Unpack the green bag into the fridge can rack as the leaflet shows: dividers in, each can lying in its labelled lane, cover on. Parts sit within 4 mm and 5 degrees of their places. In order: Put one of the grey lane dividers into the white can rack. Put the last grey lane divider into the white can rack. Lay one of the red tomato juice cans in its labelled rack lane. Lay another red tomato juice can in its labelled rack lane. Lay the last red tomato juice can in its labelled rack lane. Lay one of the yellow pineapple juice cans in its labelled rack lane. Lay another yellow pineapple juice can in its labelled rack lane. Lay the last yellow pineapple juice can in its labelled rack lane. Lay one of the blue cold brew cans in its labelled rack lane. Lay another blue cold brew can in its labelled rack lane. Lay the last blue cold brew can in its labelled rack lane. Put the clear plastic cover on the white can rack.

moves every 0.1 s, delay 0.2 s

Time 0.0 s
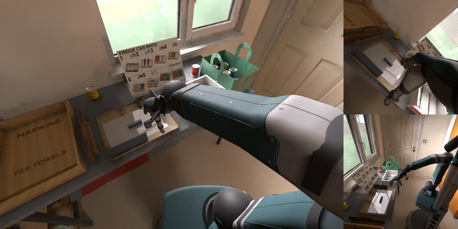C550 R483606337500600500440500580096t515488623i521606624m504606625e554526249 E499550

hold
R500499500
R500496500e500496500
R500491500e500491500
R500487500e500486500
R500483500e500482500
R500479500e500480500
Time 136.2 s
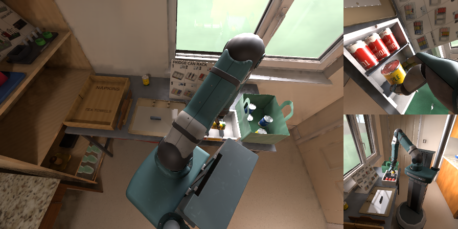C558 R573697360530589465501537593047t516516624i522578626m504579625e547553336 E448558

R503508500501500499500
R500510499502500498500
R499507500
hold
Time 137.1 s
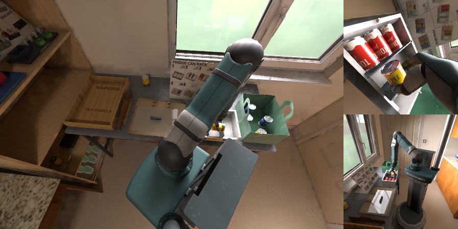C558 R574702360531589466502535594047t516516624i521578626m504579625e550558338 E448558

R497524499508500493500
R497524498505500496500
R498521499502500498500t501524495i499483497m500492498
R500513500t500508499i500494499m500497499
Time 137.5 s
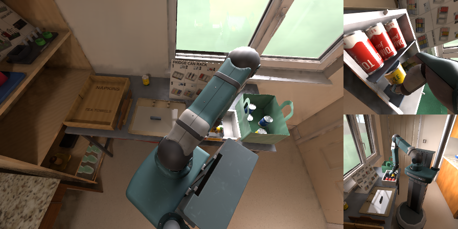C558 R574711360540589477506523597047t516516624i521578626m504579625e554568343 E448558

Rt500499500i500501500m500501500
Rt500497500i500503500m500503500
Rt500496500i500505500m500505500
Rt500491500i500509500m500509500
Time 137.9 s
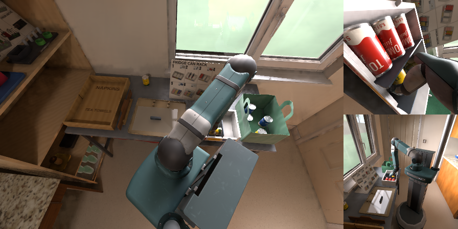C558 R573717359541588478506521598050t516515625i521579625m504579625e556575346 E448558

Rt499494500i500506500m500505500
Rt499497500i500501500m500501500
R499498500t499500500
R499490500
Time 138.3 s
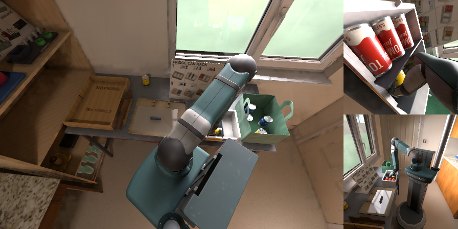C558 R573717360541588478506521598064t516508625i521587626m504587625e556574346 E448558

R500480500
R500466499500501500500
R499455501501501501500t500496500i500504500m500504500
R492453506502503503500
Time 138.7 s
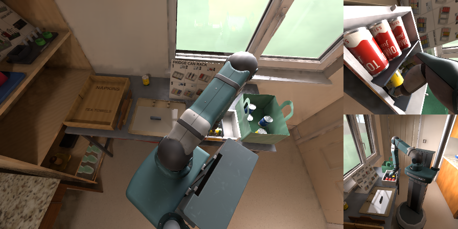C558 R573712360541589478506521598062t515508625i521585626m504585625e554570344 E448558

R483458513505505505500
R472466521508507507500
R464474528510508509500
R459482532511507510500
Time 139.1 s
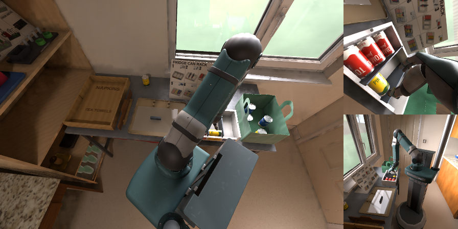C558 R569694363537591480510517598069t515505625i521589626m504589625e545552337 E448558

R456489533510506511500
R455495534510505511500
R455499535510504511500
R454502535510504511500
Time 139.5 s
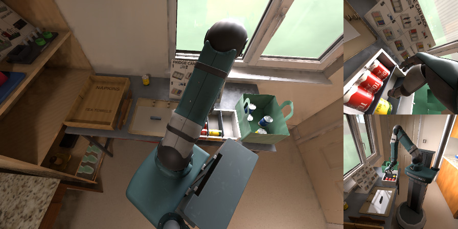C558 R552685375522597491519505598070t515504625i521589626m504589625e532545338 E448558

R454504535509504512500
R454504536509503512500
R454503536510503512500
R454502536510503513500
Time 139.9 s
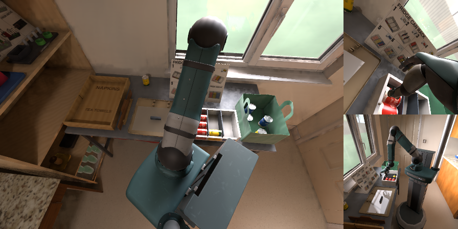C558 R533685390505600504525495597070t515504625i521589626m504589625e522547344 E448558

R455503536509504513500
R456503536509504514500
R456504537509504514500
R457505538509504514500
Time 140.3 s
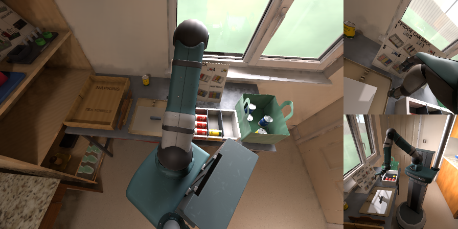C558 R514686405488598517532488594070t515504625i521589626m504589625e512552352 E448558

R459506538508504515500
R460507539508504515500
R461508540508504515500
R462509540508504516500
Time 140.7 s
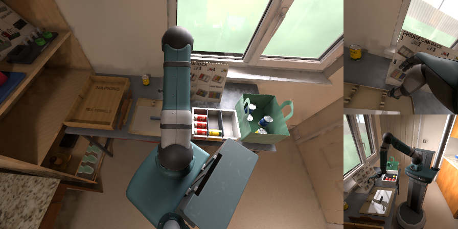C558 R495688422469590529540485590070t515504625i521589626m504589625e503560358 E448558

R464510541508504516500
R465511542508504516500
R465512542507504517500
R465513542506504517500
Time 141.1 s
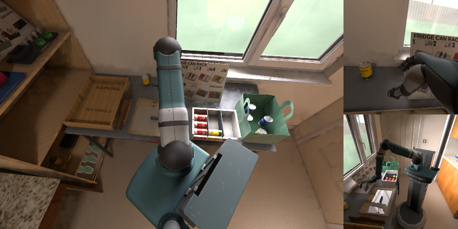C558 R478691439451577540549486586070t515504625i521589626m504589625e495573364 E448558

R467513542506503517500
R467513542506503517500
R470513540506503517500
R476511532505502514500
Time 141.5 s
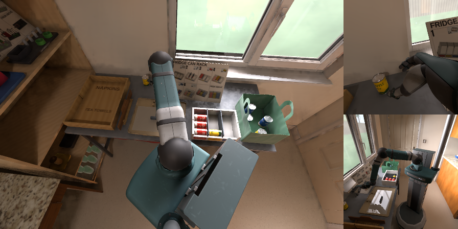C558 R461696457436559549556493582070t515504625i521589626m504589625e488590369 E448558

R484507523503502510500
R493503512502501505500
hold
hold
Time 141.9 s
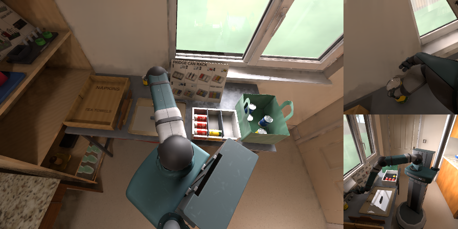C558 R449699471427542554559500580070t515504625i521589626m504589625e483608370 E448558

hold
hold
R501501500
R501501501
